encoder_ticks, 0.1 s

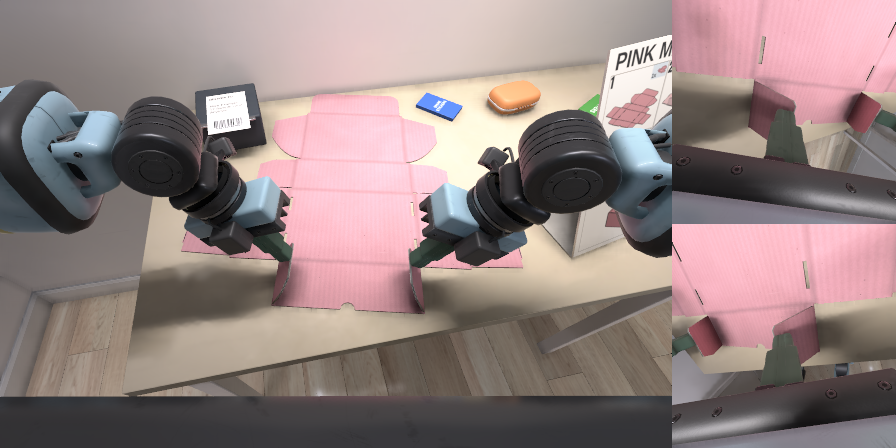R joints 108 51 -88 126 87 -64 76, 409 -117 872, 2 43 -90, -5 -90 -43, 0. L joints 111 43 -91 120 89 -64 73, 419 76 872, -2 -42 -91, -5 -91 42, 0. Torso joints 383. Base. Head 0 56. Camera 193 0 1274, 56 0 -83, 0 -100 0
3273,2633,1049,3482,3034,1317,2913,0,3307,2534,1016,3416,3061,1319,2874,0,383,0,0,2048,2047,2684

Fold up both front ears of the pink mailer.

3256,2606,1040,3467,3010,1326,2928,0,3290,2509,1007,3403,3038,1330,2888,0,383,0,0,2048,2049,2685
